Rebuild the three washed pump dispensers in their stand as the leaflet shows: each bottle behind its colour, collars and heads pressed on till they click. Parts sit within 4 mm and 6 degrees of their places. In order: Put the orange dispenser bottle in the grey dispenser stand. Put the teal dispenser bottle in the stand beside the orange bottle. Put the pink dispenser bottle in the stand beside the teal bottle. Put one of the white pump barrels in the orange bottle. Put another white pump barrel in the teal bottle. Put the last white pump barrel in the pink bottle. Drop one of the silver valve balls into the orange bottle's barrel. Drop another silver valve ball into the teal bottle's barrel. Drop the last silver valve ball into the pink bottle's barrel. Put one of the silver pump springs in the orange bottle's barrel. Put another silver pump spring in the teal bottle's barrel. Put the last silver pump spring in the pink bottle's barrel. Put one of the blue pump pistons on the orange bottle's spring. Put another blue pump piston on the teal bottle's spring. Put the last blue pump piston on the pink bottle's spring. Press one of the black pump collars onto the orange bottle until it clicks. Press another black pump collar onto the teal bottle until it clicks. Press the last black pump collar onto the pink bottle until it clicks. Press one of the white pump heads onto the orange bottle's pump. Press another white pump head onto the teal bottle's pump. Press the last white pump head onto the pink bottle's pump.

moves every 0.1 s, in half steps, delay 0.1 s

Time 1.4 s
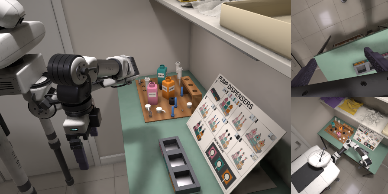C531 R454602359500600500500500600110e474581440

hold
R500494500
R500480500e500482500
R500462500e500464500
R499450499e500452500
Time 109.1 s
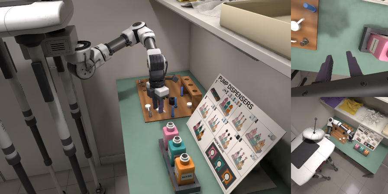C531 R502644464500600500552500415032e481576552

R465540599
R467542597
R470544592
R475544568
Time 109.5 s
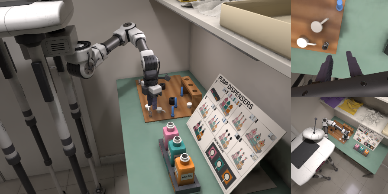C531 R496652481500600500552500415032e469578565

R484540542e465526527
R495526518
hold
R500500500
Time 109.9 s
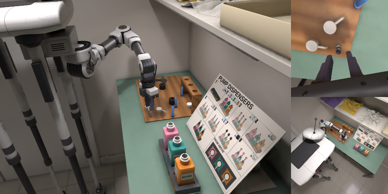C531 R494659489500600500552500415032e460583572

hold
R500502500
R501512501
R501522504
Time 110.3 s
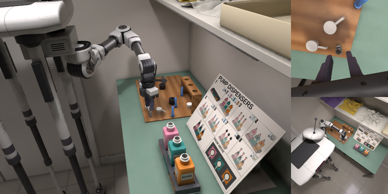C531 R494659489500600500552500415032e460583572

R500526503
R500526500
R500524500
R500522500
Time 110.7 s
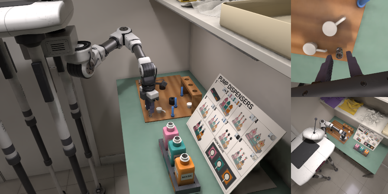C531 R494664490500600500552500415032e461585572

R500514500
R500506500
hold
R500500500500500500478
hold
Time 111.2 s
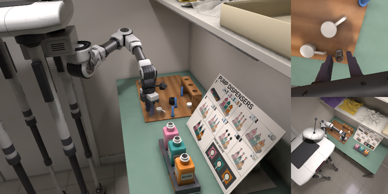C531 R494666490500600500552500415032e462587572

hold
hold
hold
hold
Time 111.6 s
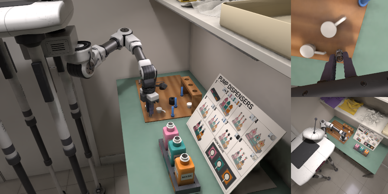C531 R494666490500600500552500415017e462587572

hold
R499500501500500500492
hold
R500500500
hold
R501496499
R500478494
R501458486
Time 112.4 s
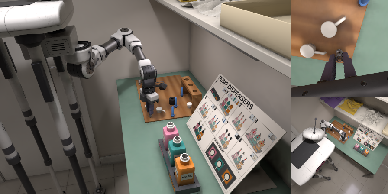C531 R494666489500600500552500415017e462586572

R501450462
R503452435
R505458410
R504464397
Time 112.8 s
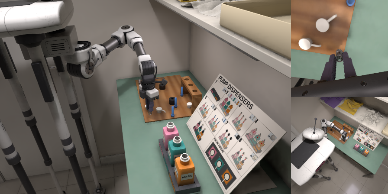C531 R494657482500600500552500415017e467582568

R504466391
R504466391
R504466391
R504468391
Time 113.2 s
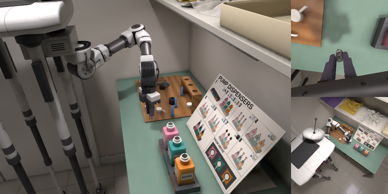C531 R494650461500600501552500415017e484578550

R507468391
R510466391e548492398
R515466392
R520466393
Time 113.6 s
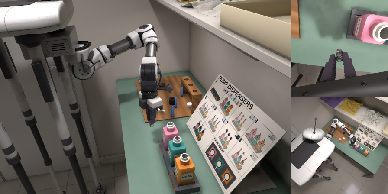C531 R495643439500600500552500415017e495575529

R526468395
R531466397
R539466400
R547466403
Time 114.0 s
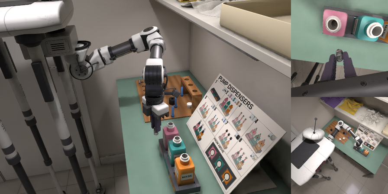C531 R500636417499600500552501415017e501573508

R558468409
R565470411
R569472416
R569476421
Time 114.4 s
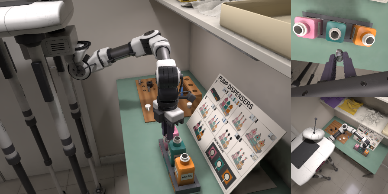C531 R511629398499600500552501415017e501573488

R555492439
R537510461
R519514483
R507506493
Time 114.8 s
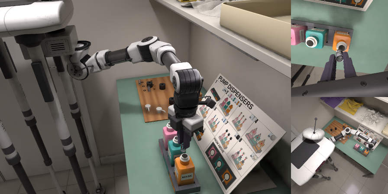C531 R521627385499600500552501415017e499575472

hold
hold
R499510501
R497520503
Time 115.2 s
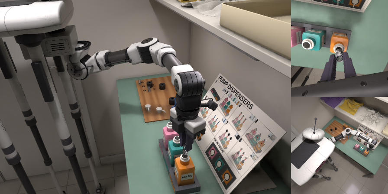C531 R522628384500600500552500415017e499575471

R497524503
R499520501
R500512500
hold
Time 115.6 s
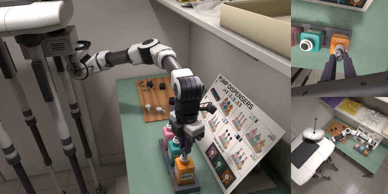C531 R522632384500600500552500415017e499577472

hold
hold
R500510500
R501520499
R503526500
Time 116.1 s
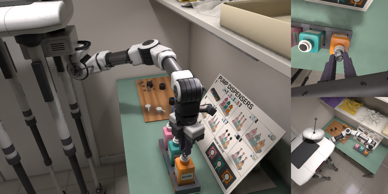C531 R522634384500600500552500415017e499577472

R503520500500500500511
R501512501
hold
hold
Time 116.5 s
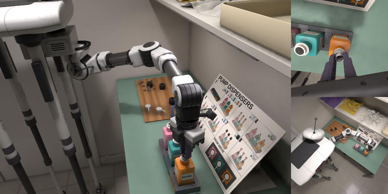C531 R522637384500600500552500415017e500579472

hold
R499500499
hold
hold
hold
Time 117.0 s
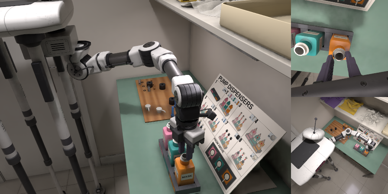C531 R522637384500600500552500415028e500579472

R498480504
R494460511
R487456536
R480470564500500500504
R478488592e512488597
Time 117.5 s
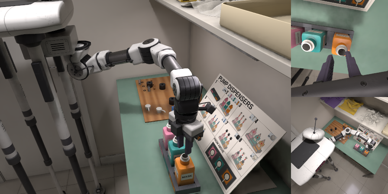C531 R521631387500600500552500415028e500576475

R476498608
R474506618
R471506618
R471508618
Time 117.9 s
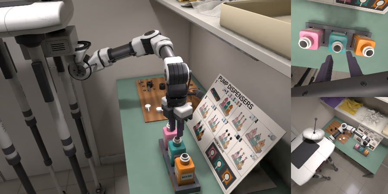C531 R516630407500600499552499415032e501573498

R471508618
R473508619
R471506618e463504614
R471506618e456508612
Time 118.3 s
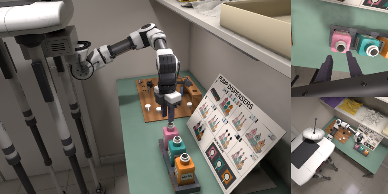C531 R511632431500600499552499415032e497572522

R471508618e448510609
R473508619
R474508618
R474508618
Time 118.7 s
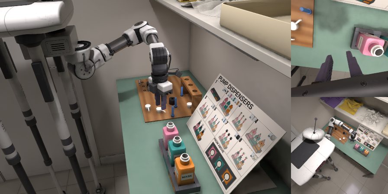C531 R506633455500600500552499415032e486573544

R473508616
R471506618e405522592
R473508616
R473510616
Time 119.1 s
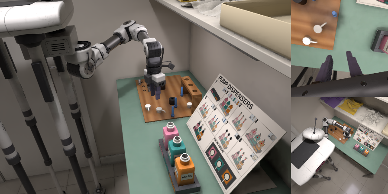C531 R500635479500600500552500415032e469576565

R473512616
R473512616
R473514616e381534548
R473516616
